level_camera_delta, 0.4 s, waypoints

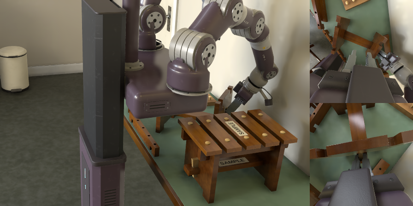R 332 716 1515, -46 87 20, 41 0 91, 11. L 225 527 1602, -1 100 0, 98 1 -21, 32. Base. Camera 842, 2 42 91, 100 -5 0

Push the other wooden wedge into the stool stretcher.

R500505501500500500489 L500500500500500500500
